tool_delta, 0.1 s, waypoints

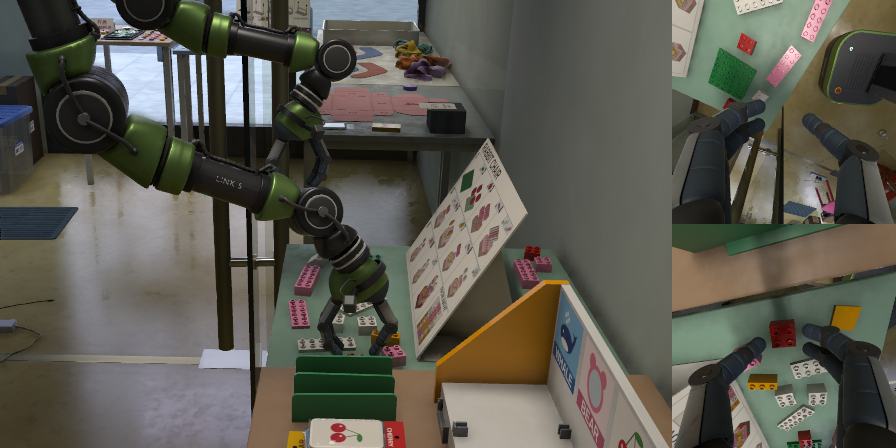R 44 632 1055, 0 100 0, -99 0 11, 40, tips 0 -29 145, 12 28 147, -12 28 147. L -62 472 1387, 0 100 0, -91 0 -42, 41, tips 0 29 145, 12 -28 147, -12 -28 147. Base. Camera 1436, 1 37 93, 100 -2 0

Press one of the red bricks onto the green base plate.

R500499501501500501499t500500500i500500500m500500500 L500500500500500500499t500500500i500499500m500499500
